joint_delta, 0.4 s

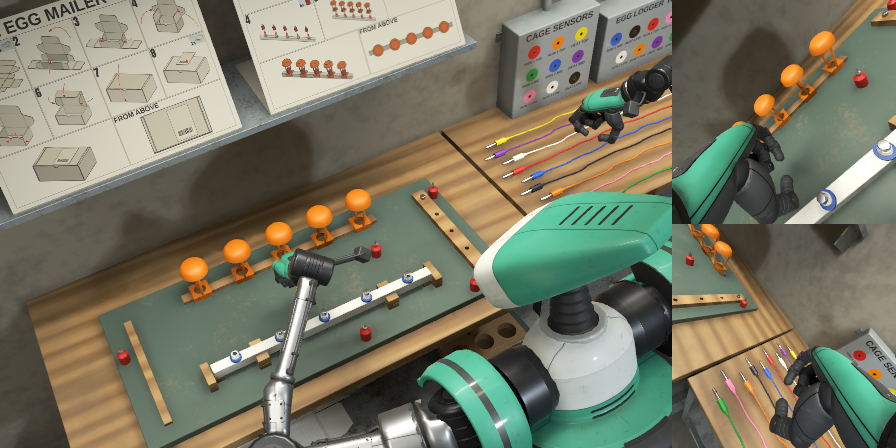R joints 119 92 -72 104 103 -80 -8, 496 -420 182, 1 1 -100, 93 38 1, 10, tips 17 30 106, 18 65 108, 6 44 74, -10 40 66, -21 39 60. L joints 77 70 -40 122 66 -81 32, 550 262 97, 5 6 -100, -98 20 -4, 10, tips 17 -29 107, 18 -65 108, 6 -44 73, -10 -42 63, -22 -39 57. Torso joints 110. Base. Camera -400 635 1306, 63 -31 -71, -51 -86 -9

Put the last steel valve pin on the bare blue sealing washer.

R499500499500501501499501t500500500i501499500m500500500r500500499l500500500 L594282426415400395564501t500501500m500500501r500501502l500500503 B500500500
